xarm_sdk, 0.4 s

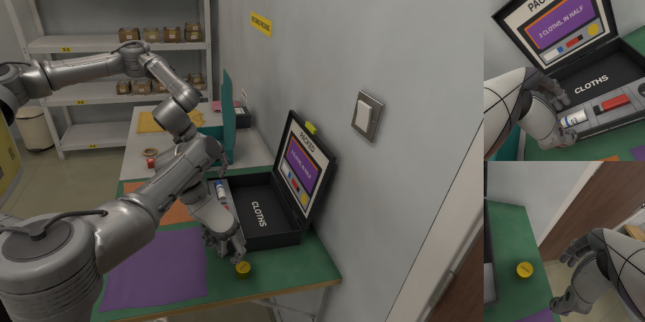R 640 -243 135, -1 1 -100, 69 -73 -1, 63, tips 12 11 134, 25 89 136, 6 91 136, -11 44 71. L 656 48 150, -1 -6 -100, -99 -15 2, 43, tips 14 -21 134, 25 -81 136, 7 -81 135, -11 -44 71. Base. Camera 563 -743 701, 20 82 -53, 97 -22 2
right.set_servo_cartesian([640.3, -243.2, 135.5, -179.3, 0.3, 43.5])
right.set_gripper_position(513)
right.move_thumb(12.1, 11.1, 133.9)
right.move_index(25.5, 88.9, 135.8)
right.move_middle(6.4, 90.8, 135.6)
right.move_ring(-10.8, 43.6, 71.3)
left.set_servo_cartesian([655.8, 48.3, 149.8, 179.0, -3.5, -81.5])
left.set_gripper_position(356)
left.move_thumb(13.7, -21.2, 134.3)
left.move_index(25.4, -80.9, 135.6)
left.move_middle(6.5, -80.8, 135.4)
left.move_ring(-11.1, -43.8, 70.9)
base.move(0.0, 0.0, 0.0)

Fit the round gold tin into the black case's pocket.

right.set_servo_cartesian([696.6, -225.0, 81.2, -179.8, -0.2, 30.6])
right.set_gripper_position(475)
right.move_thumb(12.3, 15.5, 134.0)
right.move_index(25.5, 89.1, 135.8)
right.move_middle(6.6, 88.2, 135.6)
right.move_ring(-10.9, 42.6, 71.3)
left.set_servo_cartesian([618.2, 144.0, 172.4, 178.9, -1.5, -71.7])
left.set_gripper_position(357)
left.move_thumb(13.8, -21.1, 134.3)
left.move_index(25.4, -80.1, 135.6)
left.move_middle(6.6, -81.4, 135.5)
left.move_ring(-11.1, -43.8, 71.0)
